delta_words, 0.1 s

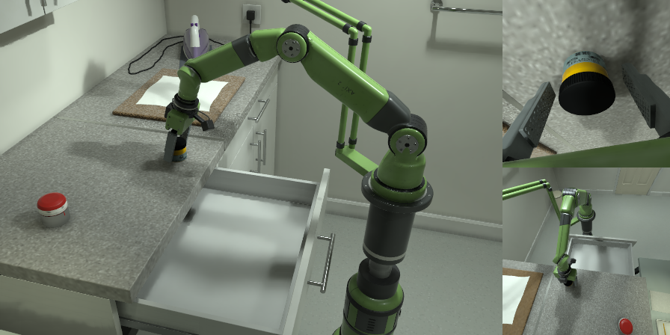R -205 667 1120, -26 96 8, -30 0 -95, 85. Camera 844, 0 54 84, 100 0 0

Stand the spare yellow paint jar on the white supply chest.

R right 1 up 2
